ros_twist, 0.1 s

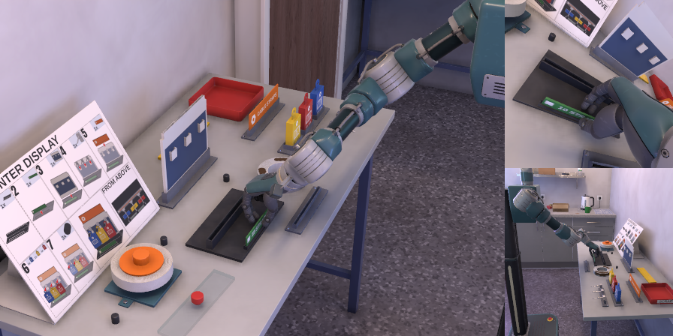R 511 180 817, 6 -2 -100, 98 -20 6, 14, tips 15 32 124, 24 62 126, 6 61 125, -10 40 65, -22 40 58. Base. Camera -8 1510 1893, 31 -77 -55, -93 -37 0

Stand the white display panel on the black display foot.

twist: {linear: {x: 0.000, y: -0.005, z: 0.020}, angular: {x: 0.00, y: 0.00, z: 0.00}}
gripper: {position: 0.021}
thumb: {thumb_x: 0.000, thumb_y: -0.036, thumb_z: 0.000}
index: {index_x: 0.000, index_y: 0.030, index_z: 0.000}
middle: {middle_x: 0.000, middle_y: 0.035, middle_z: 0.000}
ring: {ring_x: 0.000, ring_y: 0.000, ring_z: 0.000}
little: {little_x: 0.000, little_y: 0.000, little_z: 0.000}
cmd_vel: {linear: {x: 0.000, y: 0.000}, angular: {z: 0.00}}
